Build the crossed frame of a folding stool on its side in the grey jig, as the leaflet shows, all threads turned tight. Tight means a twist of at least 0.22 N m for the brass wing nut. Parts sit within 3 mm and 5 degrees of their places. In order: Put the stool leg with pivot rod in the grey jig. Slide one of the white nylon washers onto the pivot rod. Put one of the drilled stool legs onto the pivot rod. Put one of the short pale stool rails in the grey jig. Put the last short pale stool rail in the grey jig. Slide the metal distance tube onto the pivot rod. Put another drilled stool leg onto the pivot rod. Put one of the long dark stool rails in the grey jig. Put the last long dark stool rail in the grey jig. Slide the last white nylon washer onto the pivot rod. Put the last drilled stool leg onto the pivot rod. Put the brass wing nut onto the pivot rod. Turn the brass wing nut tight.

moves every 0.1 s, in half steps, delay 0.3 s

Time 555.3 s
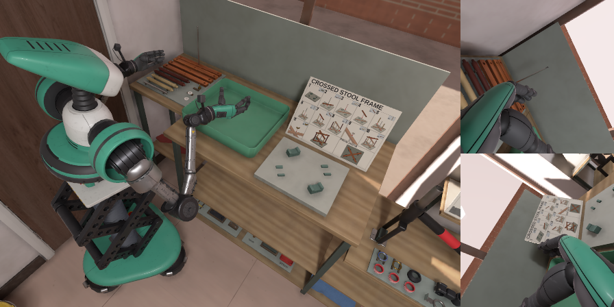C549 R515672482532491594594513469096t515488623i521606624m504606625r487607622l472604602e469731384 L427677559598491515513480403096t515512623i521394624m504394625r487393622l472396602e337739492

hold
E510500
E534500
E568499
E599499
E619499
E623499
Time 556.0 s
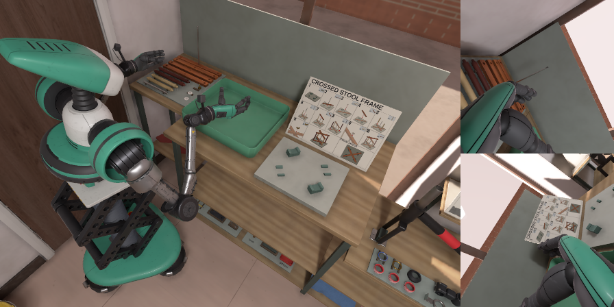C549 R515672482532491594594513469096t515488623i521606624m504606625r487607622l472604602e469731384 L427677559598491515513480403096t515512623i521394624m504394625r487393622l472396602e337739492

E610499
E580499
hold
hold
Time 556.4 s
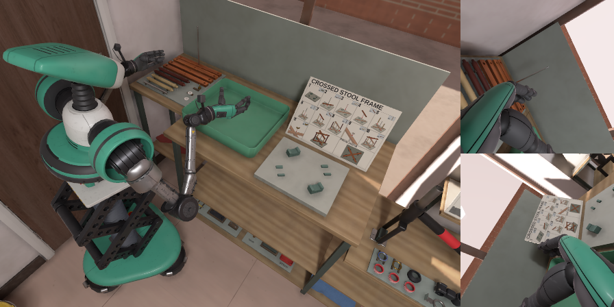C549 R515672482532491594594513469096t515488623i521606624m504606625r487607622l472604602e469731384 L427677559598491515513480403096t515512623i521394624m504394625r487393622l472396602e337739492

hold
hold
hold
hold
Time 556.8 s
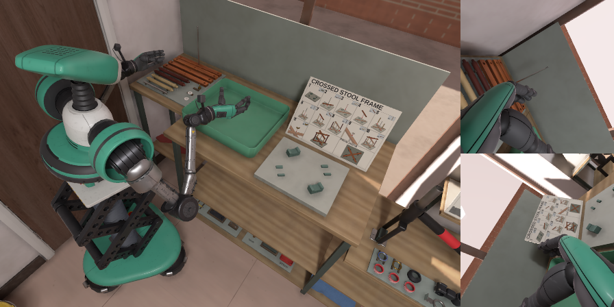C549 R515672482532491594594513469096t515488623i521606624m504606625r487607622l472604602e469731384 L427677559598491515513480403096t515512623i521394624m504394625r487393622l472396602e337739492

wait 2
L502510496500502500500
L506526490500504500500
L509544482498506500500
L509562472496508500500e464502456
L508578462496512500500
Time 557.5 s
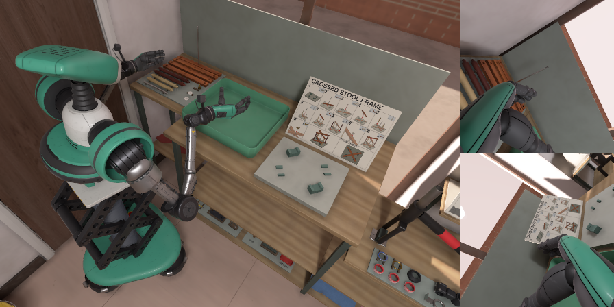C549 R515672482532491594594513469096t515488623i521606624m504606625r487607622l472604602e469731384 L427677559598491515513480403096t515512623i521394624m504394625r487393622l472396602e336740491

L504590452496512500500
L497596444494512498500
L491598436492512496500
L483594431492510496500
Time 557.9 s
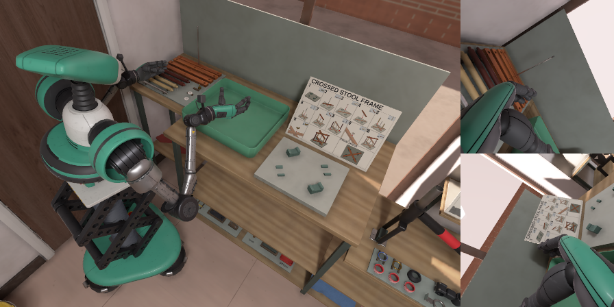C549 R515672482532491594594513469096t515488623i521606624m504606625r487607622l472604602e469731384 L429691553599491509507478403096t515512623i521394624m504394625r487393622l472396602e329740482

L475588429490506496500
L469578429490504494500
L465566436492504494500
L465552444492502494500
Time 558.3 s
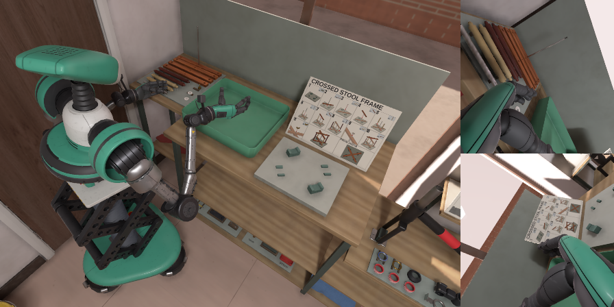C549 R515672482532491594594513469096t515488623i521606624m504606625r487607622l472604602e469731384 L428709541599490502499474403096t515512623i521394624m504394625r487393622l472396602e317736464

L470540453494500496500
L476528463494500498500
L485516477496500498500
L494506490
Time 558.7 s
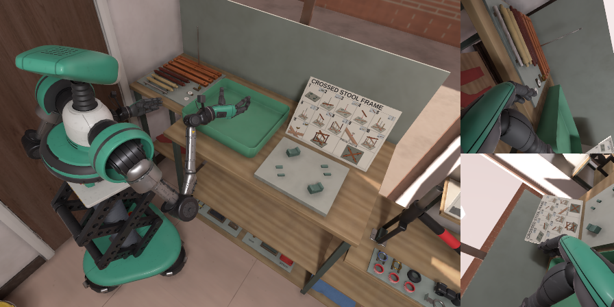C549 R515672482532491594594513469096t515488623i521606624m504606625r487607622l472604602e469731384 L420725526599486500496467406096t515512623i521394624m504394625r487393622l472396602e306726450

L498504498
hold
hold
L500498500
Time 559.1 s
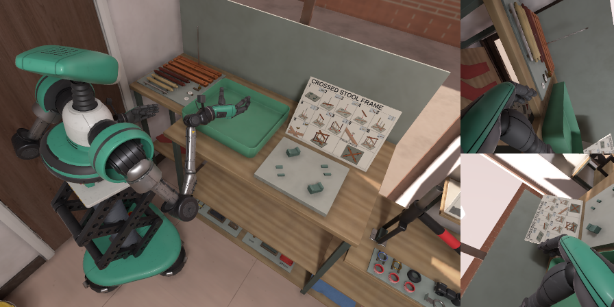C549 R515672482532491594594513469096t515488623i521606624m504606625r487607622l472604602e469731384 L417729520599485501496464407096t515512623i521394624m504394625r487393622l472396602e302721446

L500500500
L500512502500498502500
L498530506496498506500
L496550510494498510500
L493572514493498514500
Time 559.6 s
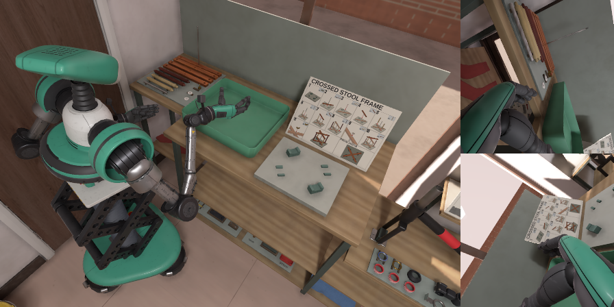C549 R515672482532491594594513469096t515488623i521606624m504606625r487607622l472604602e469731384 L417730520599484501495464407096t515512623i521394624m504394625r487393622l472396602e302721446

L489592517491496516500
L483610517489496521500
L477626517487496525500
L469640517485494529500
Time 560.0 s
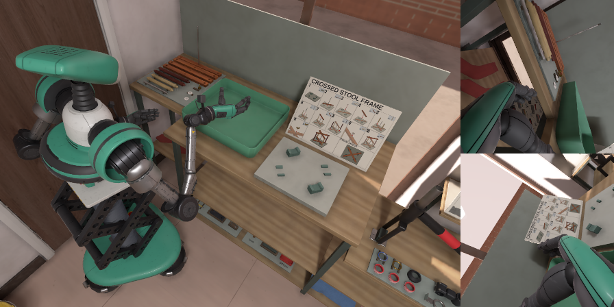C549 R515672482532491594594513469096t515488623i521606624m504606625r487607622l472604602e469731384 L416740523600491503499461408096t515512623i521394624m504394625r487393622l472396602e303723446

L461652516481494531500
L450660510480494533500
L438666505480492535500
L428670497478492537500e525522515
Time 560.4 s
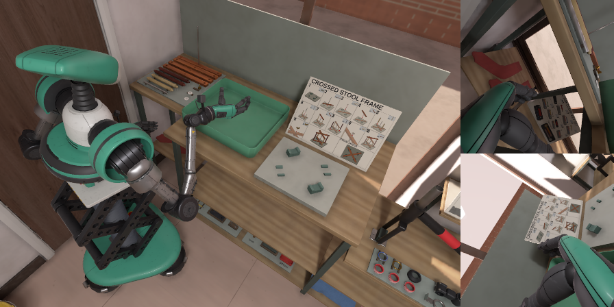C549 R515672482532491594594513469096t515488623i521606624m504606625r487607622l472604602e469731384 L411768527599509506510453412096t515512623i521394624m504394625r487393622l472396602e306726449

L419668490476492539500e525522521
L409664482474492539500
L401656473474490539500
L396646461472492539500
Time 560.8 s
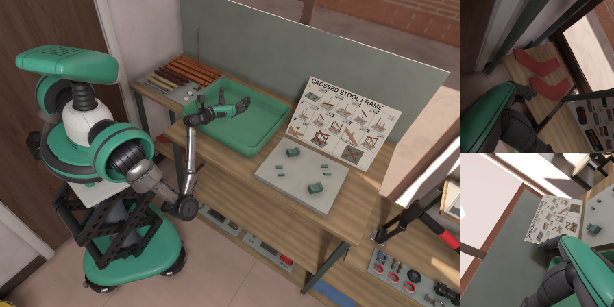C549 R515672482532491594594513469096t515488623i521606624m504606625r487607622l472604602e469731384 L399804528594533508526445421096t515512623i521394624m504394625r487393622l472396602e310730453

L392634451472492537500
L389620445472492537500
L391604437472492535500
L393588433472492533500
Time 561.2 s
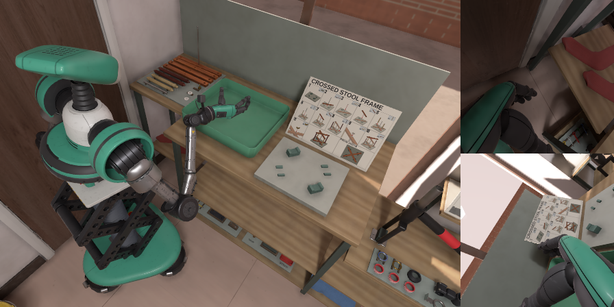C549 R515672482532491594594513469096t515488623i521606624m504606625r487607622l472604602e469731384 L380835524583556505544441432096t515512623i521394624m504394625r487393622l472396602e316735458

L399574431471492531500
L407560430473492529500
L413546430475494527500
L421534432477496525500
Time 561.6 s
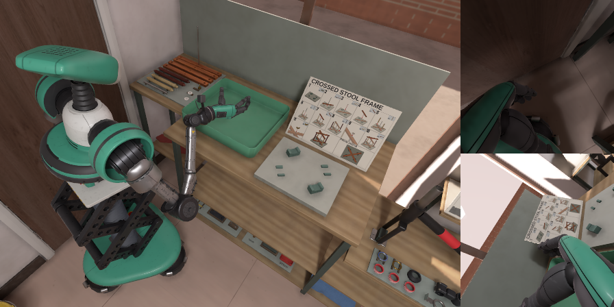C549 R515672482532491594594513469096t515488623i521606624m504606625r487607622l472604602e469731384 L356861512566575495562442447096t515512623i521394624m504394625r487393622l472396602e322738463

L431524437479496521500
L443516445483496519500
L452510452485496517500
L462506462489496513500
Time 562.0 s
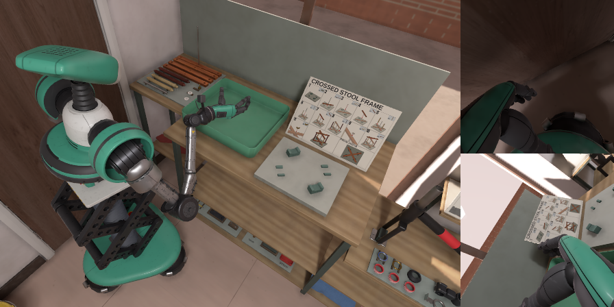C549 R515672482532491594594513469096t515488623i521606624m504606625r487607622l472604602e469731384 L334874494548586482577449463096t515512623i521394624m504394625r487393622l472396602e327740467

L471502471490498508500
L483502483
L492500494498500502500
hold
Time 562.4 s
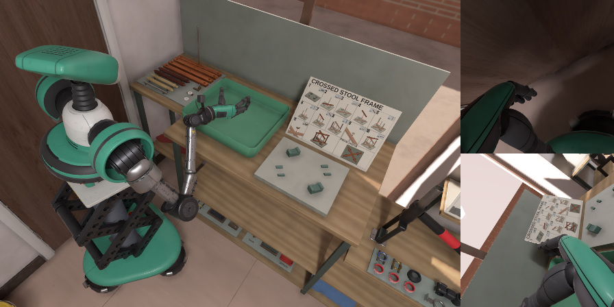C549 R515672482532491594594513469096t515488623i521606624m504606625r487607622l472604602e469731384 L323877483539588473584454471096t515512623i521394624m504394625r487393622l472396602e330741469

hold
L500500500
hold
R500500500498500500500
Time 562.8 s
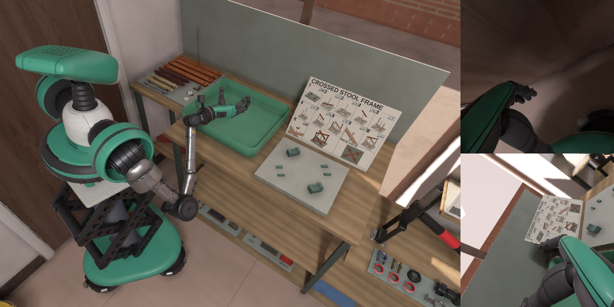C549 R515672482532491594594513469096t515488623i521606624m504606625r487607622l472604602e469731384 L320877481537588471585455472096t515512623i521394624m504394625r487393622l472396602e330741469

R504506504490500496500
R511516512478500491500e525480487
R519528515463500486500e541464478
R533540511451502482500e553450470
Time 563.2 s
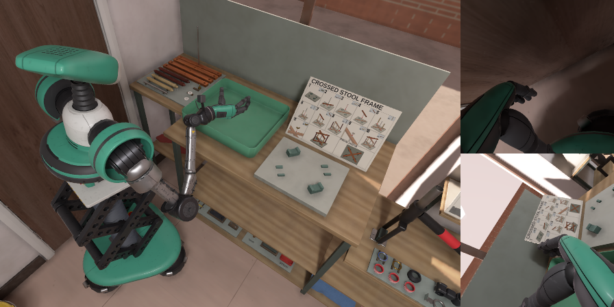C549 R515672482532491594594513469096t515488623i521606624m504606625r487607622l472604602e469731384 L320877481537588471585455472096t515512623i521394624m504394625r487393622l472396602e330741470

R550548498439506481500e558436463
R567552481429510479500e558424457
R584550458425514477500e554414451
R597544433423518480500e546410448
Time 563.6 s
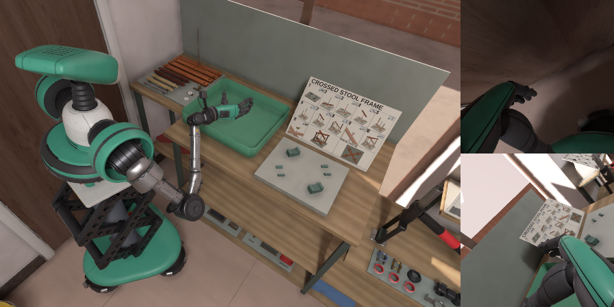C549 R517677484532508594595499468096t515488623i521606624m504606625r487607622l472604602e477724379 L320877481537588471585455472096t515512623i521394624m504394625r487393622l472396602e330741470

R602532413427522485500e534410448
R597518399433526489500e522414453
R585508396442526491500e512424457
R570500405454522494500e504440464
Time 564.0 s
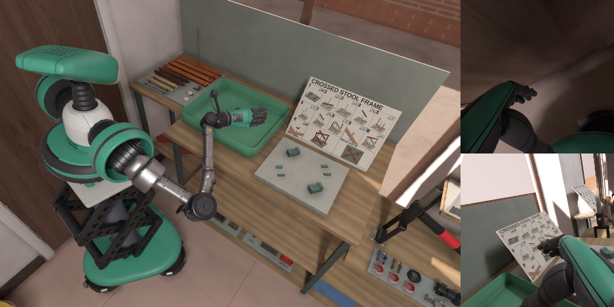C549 R536691476546552572588464470096t515488623i521606624m504606625r487607622l472604602e488707369 L320877481537588471585455472096t515512623i521394624m504394625r487393622l472396602e330742469

R549496426468518497500e501458474 L500500500
R528496455482512499500
R511496481
hold
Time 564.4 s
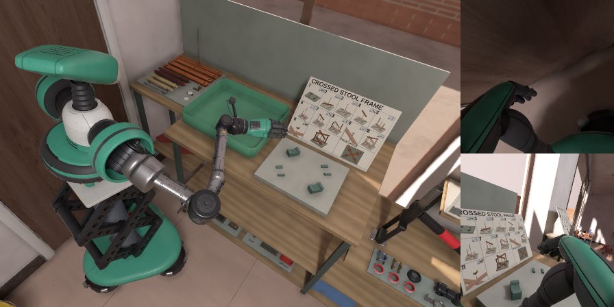C549 R554695456559571538580447474096t515488623i521606624m504606625r487607622l472604602e491690360 L320877481537588471585455472096t515512623i521394624m504394625r487393622l472396602e331741470

hold
hold
hold
Ri499500500m500493500r500499500
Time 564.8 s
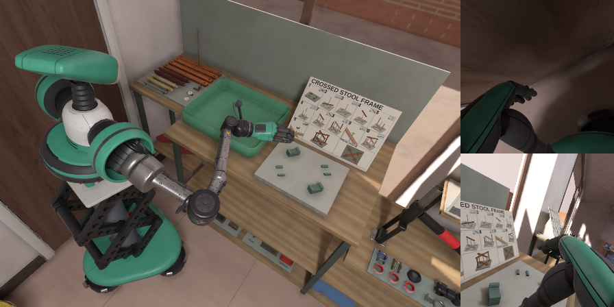C549 R559694447562574526578443475096t515488623i521606624m504606625r487607622l472604602e491687358 L320877481537588471585455472096t515512623i521394624m504394625r487393622l472396602e331741470

Ri497500500m500467494r500480501l501492504
Ri495500500m501444473r501448487l503463506
Ri495500500m502448456r502437457l507439486
Rm502471460r502457447l506445457
Rm501491477r502485460l505473453
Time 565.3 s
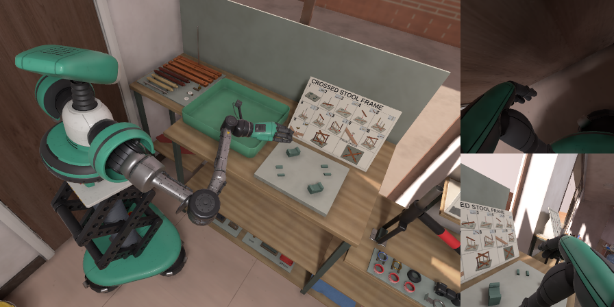C549 R559694447562574526578443475092t515488623i519606624m504585623r487595623l472600605e491687358 L320877481537588471585455472096t515512623i521394624m504394625r487393622l472396602e331741470

Rm501497492r501498486
R500500500m500500495r500500498l500501491
Rr500500497l500500497
hold
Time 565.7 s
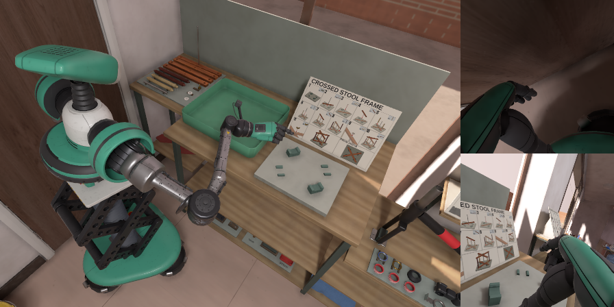C549 R559694447562574526578443475072t515488623i515605624m506544579r490540570l479538565e491687358 L320877481537588471585455472096t515512623i521394624m504394625r487393622l472396602e331741470

Rm500500499r500500498l500500499 B500500501
Rr500500499 B501499506
B502499515
B503498524
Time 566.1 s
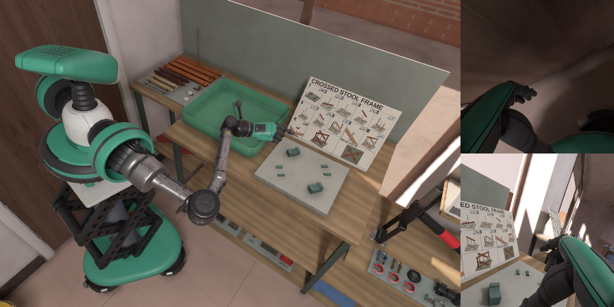C549 R559694447562574526578443475072t515488623i515605624m506544575r490540567l479539560e491687358 L320877481537588471585455472096t515512623i521394624m504394625r487393622l472396602e331741470

B504497533
B505496542
B506496550
B507495557
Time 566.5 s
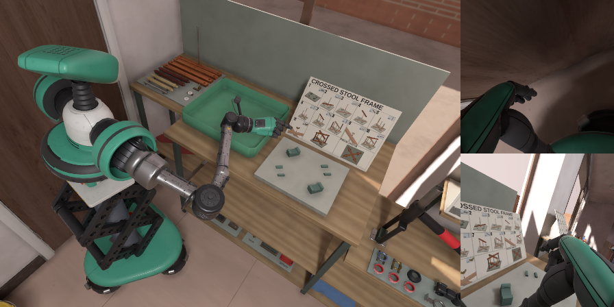C549 R559694457561574529580443479072t515488623i515605624m506544574r490540567l479539560e494687363 L318877478539588473586455477096t515512623i521394624m504394625r487393622l472396602e330741469

B508495564
B509494570
B510494575
B510494578
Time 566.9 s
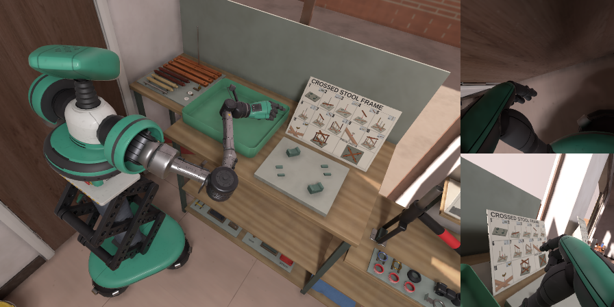C549 R554694484555574538582443492072t515488623i515605624m506544574r490540566l479539560e504687380 L314877469542588480589455490096t515512623i521394624m504394625r487393622l472396602e327741462

B511493581
B511493583
B511493583
B510494582
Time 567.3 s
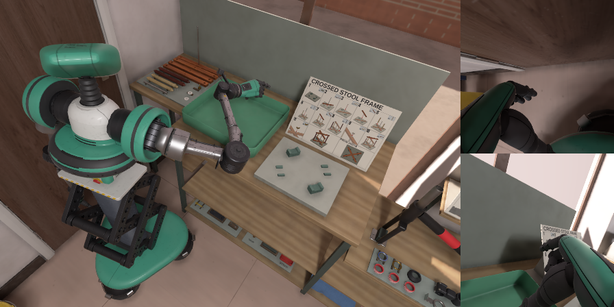C549 R541695523545574550582443510072t515488623i515605624m506544574r490540566l479539560e515687410 L310877454546588490589455510096t515512623i521394624m504394625r487393622l472396602e324741450

B510494580
B510494577
B509493573
B509494568
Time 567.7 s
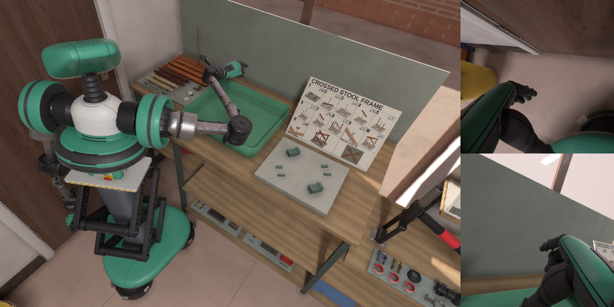C549 R517695561532574559577443530072t515488623i515605624m506544574r490540566l479539560e519687445 L309877437547588501584455532096t515512623i521394624m504394625r487393622l472396602e324741437

B508495562
B507496556
B506496548
B505496539
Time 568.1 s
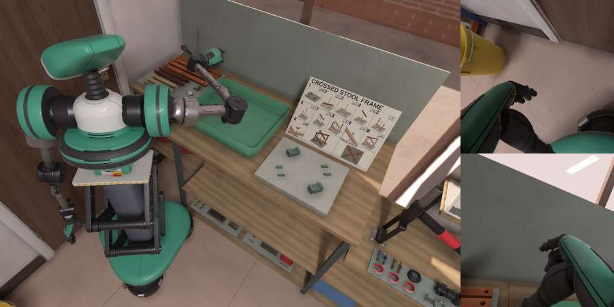C549 R489694588519574565569443545072t515488623i515605624m506544574r490540566l479539560e516687476 L312877424546588511575455549096t515512623i521394624m504394625r487393622l472396602e327741426

B504497531
B503498522
B501499512
hold
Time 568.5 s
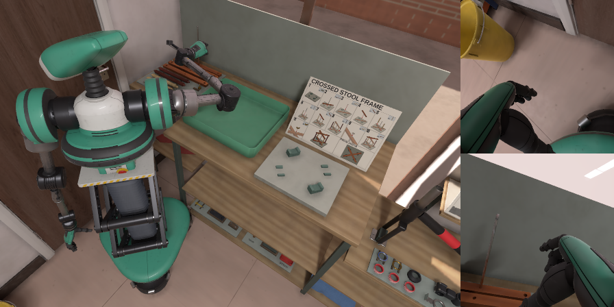C549 R470694601511574566563443553072t515488623i515605624m506544574r490540566l479539560e510687496 L315877416544588517568455557096t515512623i521394624m504394625r487393622l472396602e330741419

hold
hold
hold
hold
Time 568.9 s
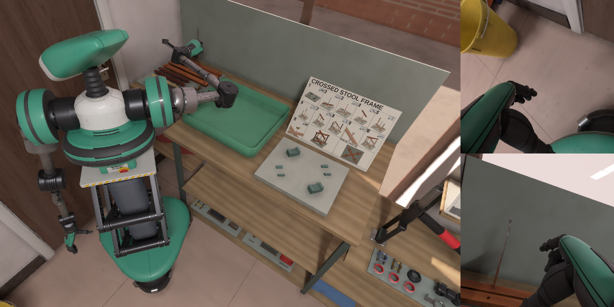C549 R463694605508574567560443556072t515488623i515605624m506544574r490540566l479539560e507687502 L317877413543588519566455560096t515512623i521394624m504394625r487393622l472396602e331741417

hold
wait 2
E497500
E480499
E452496
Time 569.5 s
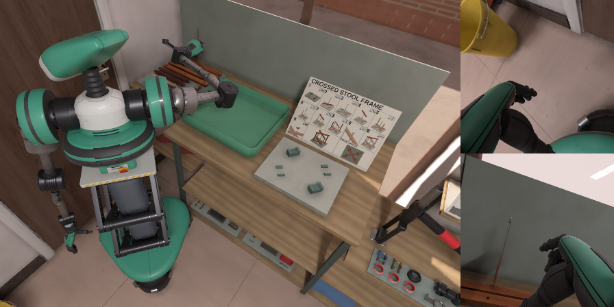C549 R463694604508574567560443556072t515488623i515605624m506544574r490540566l479539560e507687501 L317877413543588519566455560096t515512623i521394624m504394625r487393622l472396602e331741417

E418493
E387490
E364488
E351487
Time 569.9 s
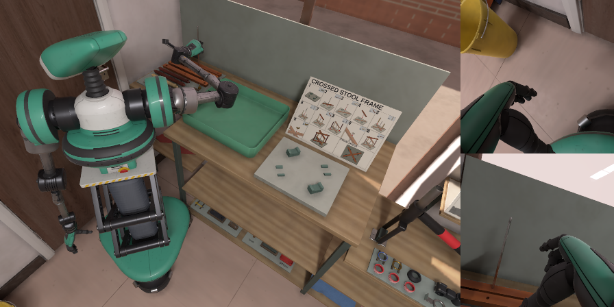C549 R463694604508574567560443556072t515488623i515605624m506544574r490540566l479539560e507687501 L317877413543588519566455560096t515512623i521394624m504394625r487393622l472396602e331741417

E351487
E363488
E386490
E417493
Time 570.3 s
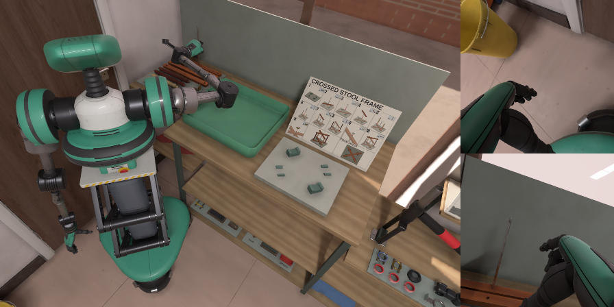C549 R463694604508574567560443556072t515488623i515605624m506544574r490540566l479539560e507687501 L317877413543588519566455560096t515512623i521394624m504394625r487393622l472396602e331741417

hold
hold
hold
hold
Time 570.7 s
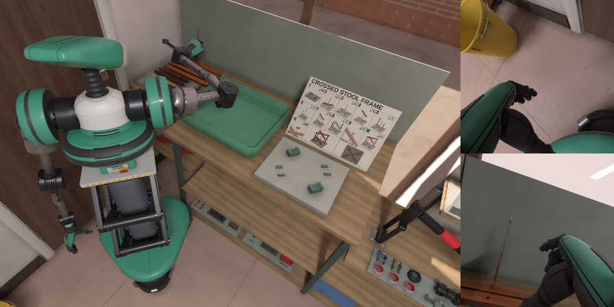C549 R463694604508574567560443556072t515488623i515605624m506544574r490540566l479539560e507687501 L317877413543588519566455560096t515512623i521394624m504394625r487393622l472396602e331741417

hold
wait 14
R505506507496498503500t500501500i500495501
R511514516491496506500t500506502i500488502
R516518521489494508500t500511501i500483501
